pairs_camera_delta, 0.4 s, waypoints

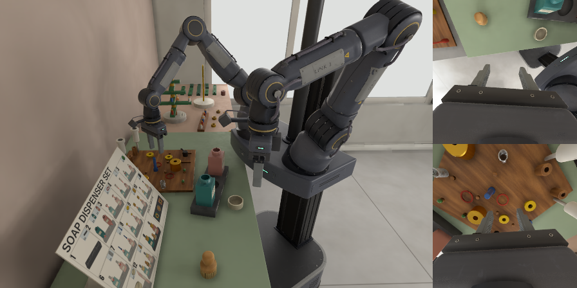R -255 18 1122, 0 86 50, -76 -32 56, 52. L 106 73 665, 1 87 50, 21 -49 85, 65. Base. Camera 672, 0 -86 -50

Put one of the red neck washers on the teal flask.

R: position x=-1 y=+42 z=+11 rotation rx=+0.0 ry=-1.6 rz=-0.8 | L: position x=+30 y=+11 z=-33 rotation rx=+0.2 ry=-0.3 rz=+0.6 | base forward=+0 left=+0 turn_left=+0.0
